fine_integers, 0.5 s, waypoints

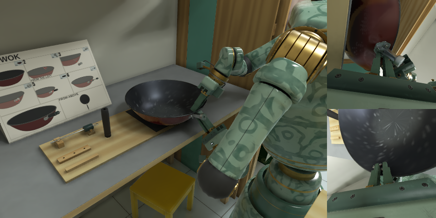R 363 134 99, 36 42 -84, 9 -91 -41, 9. L 342 138 77, 81 -21 56, -49 28 82, 8. Base. Camera 24 830 537, 49 -71 -50, -82 -57 1
36292,13414,9923,-26541,-85,-5162,859,34161,13833,7742,7686,6946,10663,815,0,0,0

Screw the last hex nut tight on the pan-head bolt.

36287,13393,9891,-26545,-106,-5148,627,34403,13762,7426,9912,4900,15669,0,-19,2,1
